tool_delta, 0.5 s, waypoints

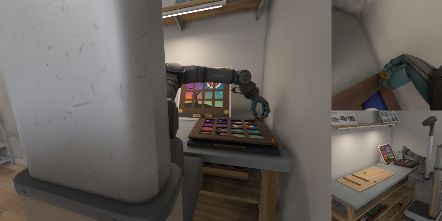R 431 224 757, 0 100 1, 99 0 11, 18, tips 11 24 104, 19 54 105, 4 55 105. Base. Camera 273, -1 22 98, 100 6 0

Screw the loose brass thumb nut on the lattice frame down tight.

R500502500500499529484t508520493i498489496m500493498 B500500500
